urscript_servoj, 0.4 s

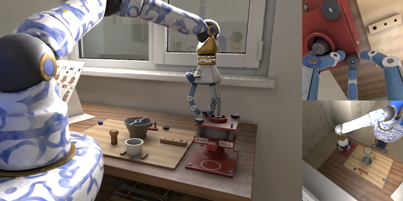R joints -12 59 -62 82 49 70 -94, 549 -222 133, -5 -5 -100, 76 65 -7, 33, tips 0 -25 147, 21 13 146, -21 12 147. Torso joints 530. Camera -244 -387 352, 89 41 -23, 42 -91 0
servoj([-0.2088, 1.0290, -1.0761, 1.4227, 0.8537, 1.2247, -1.6482])
rq_move(195)
set_thumb([0.000, -0.025, 0.147])
set_index([0.021, 0.013, 0.146])
set_middle([-0.021, 0.012, 0.147])
set_torso([0.530])

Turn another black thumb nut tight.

servoj([-0.1264, 0.9295, -0.8957, 1.4340, 0.7088, 1.1365, -2.5314])
rq_move(196)
set_thumb([0.000, -0.023, 0.147])
set_index([0.021, 0.012, 0.146])
set_middle([-0.020, 0.012, 0.147])
set_torso([0.531])
